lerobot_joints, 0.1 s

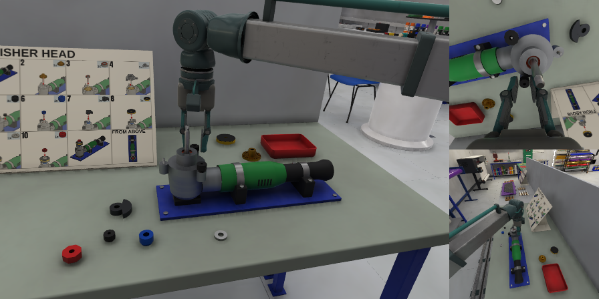R joints 41 91 227 227 0 -91 -121, 739 -602 118, 0 0 -100, 98 -18 0, 24. Torso joints 687. Base. Camera 846 -4 403, -25 -86 -44, -97 25 7
{"j1.pos": 41.2, "j2.pos": 91.2, "j3.pos": 227.5, "j4.pos": 227.5, "j5.pos": 0.0, "j6.pos": -91.2, "j7.pos": -120.6, "grip.pos": 25, "t1.pos": 686.6, "forward.pos": 0.0, "left.pos": 0.0, "turn_left.pos": 0.0}

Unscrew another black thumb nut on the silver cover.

{"j1.pos": 41.2, "j2.pos": 91.5, "j3.pos": 227.9, "j4.pos": 227.9, "j5.pos": 0.0, "j6.pos": -91.5, "j7.pos": -108.1, "grip.pos": 25, "t1.pos": 686.6, "forward.pos": -0.2, "left.pos": 0.0, "turn_left.pos": 0.0}
